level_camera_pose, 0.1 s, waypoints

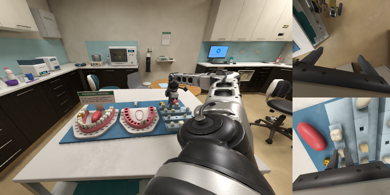R 178 386 615, -1 100 5, 11 5 -99, 19. L -444 46 -166, 0 100 0, -53 0 -85, 110. Base. Head -58 28. Camera 1287, 0 47 88, 100 0 0
R544597404499600505511505401019 L389512208500600500447500415110 B500500500 E500500

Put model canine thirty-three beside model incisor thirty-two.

R544590404499600505511505401000
